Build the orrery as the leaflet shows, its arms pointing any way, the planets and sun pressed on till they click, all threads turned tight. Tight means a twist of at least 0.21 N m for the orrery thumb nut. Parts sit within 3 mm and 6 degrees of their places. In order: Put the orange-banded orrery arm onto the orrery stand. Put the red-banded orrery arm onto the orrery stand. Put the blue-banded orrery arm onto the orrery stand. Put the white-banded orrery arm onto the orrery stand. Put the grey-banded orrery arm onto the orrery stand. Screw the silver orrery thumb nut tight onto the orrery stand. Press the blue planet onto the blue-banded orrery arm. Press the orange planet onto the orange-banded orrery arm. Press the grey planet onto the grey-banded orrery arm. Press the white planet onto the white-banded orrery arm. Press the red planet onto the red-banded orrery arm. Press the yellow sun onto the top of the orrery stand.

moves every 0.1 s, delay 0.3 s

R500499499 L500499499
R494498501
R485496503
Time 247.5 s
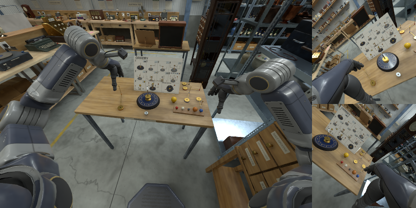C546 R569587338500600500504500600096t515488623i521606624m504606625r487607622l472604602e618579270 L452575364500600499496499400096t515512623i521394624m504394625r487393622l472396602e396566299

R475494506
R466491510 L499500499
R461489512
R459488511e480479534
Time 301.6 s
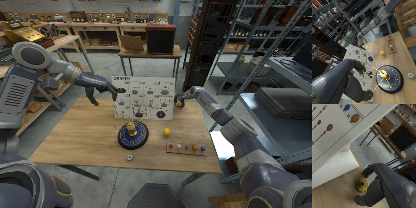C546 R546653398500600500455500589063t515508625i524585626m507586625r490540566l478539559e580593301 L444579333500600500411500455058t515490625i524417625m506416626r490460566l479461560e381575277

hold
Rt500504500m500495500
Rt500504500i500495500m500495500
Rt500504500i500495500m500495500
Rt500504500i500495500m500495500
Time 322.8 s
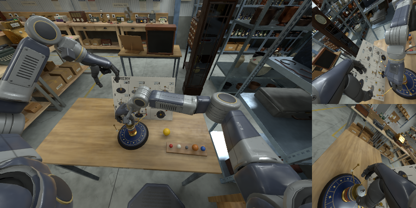C546 R457621332500600500405500531056t512507624i524577625m506578625r490540566l479539559e560571314 L444569353500600500420500440058t515490625i524417625m506416626r490460566l479461560e387563288

R491499508t500512500
R496499512t496511500
R501499514t494508500
R506500514t491504500e502498500
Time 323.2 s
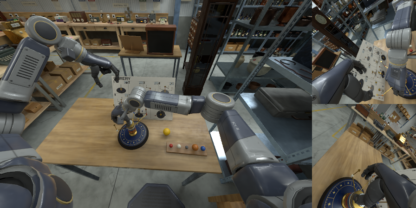C546 R452621332500600499405500531052t522510624i524577625m506578625r490540566l479539559e556571314 L444569354500600500420500439058t515490625i524417625m506416626r490460566l479461560e387563289

R511500511t490499500
R514500507t490495500
R515501501t492491501
R515501495t495487501
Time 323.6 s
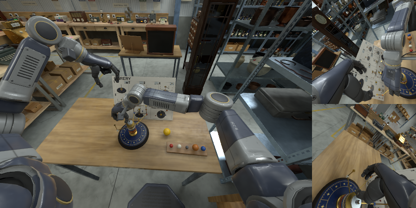C546 R453621337500600499405500532038t520525624i524577625m506578625r490540566l479539559e555571314 L445569354500600500420500440058t515490625i524417625m506416626r490460566l479461560e387563289

R513501490t498485501
R511500485t502485501
R508500485t505489501
Rt506495501
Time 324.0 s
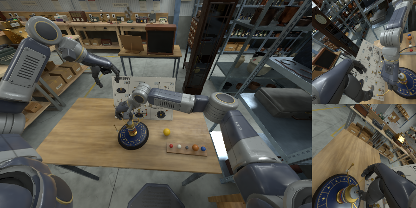C546 R458621337500600500405500532041t509521623i524577625m506578625r490540566l479539559e559571314 L445569353500600500420500440058t515490625i524417625m506416626r490460566l479461560e387563288

Rt504504500
Rt503507500
R501499499t501507500
R499499497
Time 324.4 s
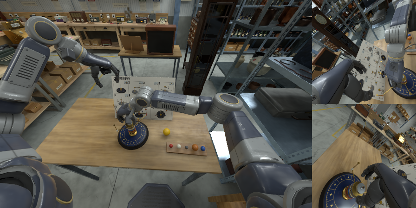C546 R460621333500600500405500531054t513508625i524577625m506578625r490540566l479539559e562571314 L444569353500600500420500440058t515490625i524417625m506416626r490460566l479461560e387563289

R493499495t501504500
R487500494t501505500
R485500494
R485499498t503511499e485495502
